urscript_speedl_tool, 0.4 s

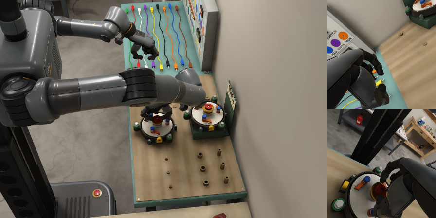R -16 1079 938, 0 100 1, -99 0 13, 16, tips 17 24 107, 26 69 109, 6 44 74, -13 40 66. L -67 1031 1222, 0 100 0, -99 0 -11, 9, tips 17 -28 108, 25 -64 109, 6 -44 75, -13 -40 66. Base. Camera 1148, 1 74 67, 100 -1 0

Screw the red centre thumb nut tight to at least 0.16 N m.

speedl(in_tool([0.005, 0.004, 0.000, 0.00, -0.01, -2.07]), a=5) # right
rq_move(211) # right
set_thumb([0.000, 0.000, 0.000]) # right
set_index([0.000, 0.000, 0.000]) # right
set_middle([0.000, 0.000, 0.000]) # right
set_ring([0.000, 0.000, 0.000]) # right
speedl(in_tool([0.000, 0.000, 0.000, 0.00, 0.00, 0.00]), a=5) # left
rq_move(232) # left
set_thumb([0.000, 0.000, 0.000]) # left
set_index([0.000, 0.000, 0.000]) # left
set_middle([0.000, 0.000, 0.000]) # left
set_ring([0.000, 0.000, 0.000]) # left
set_base([0.000, 0.000, 0.000])
